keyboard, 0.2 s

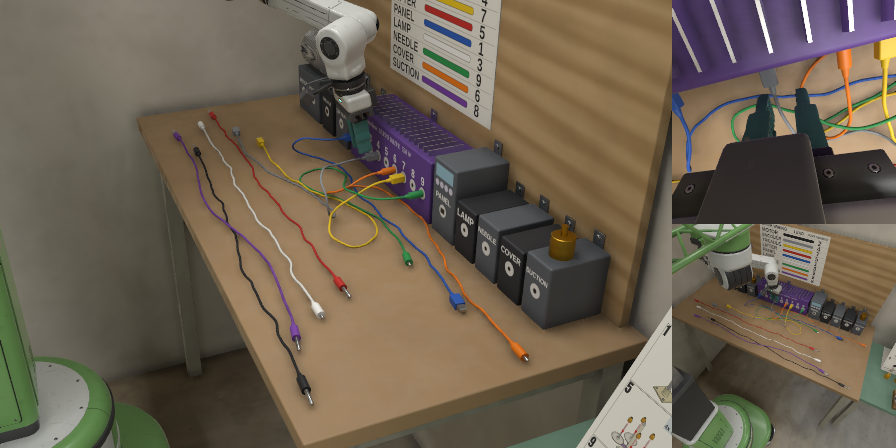R 44 620 1486, 18 98 6, 32 0 -95, 24. Base. Camera 1553, -1 48 88, 100 2 0

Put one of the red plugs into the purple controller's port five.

> a10 r12 s31 e7
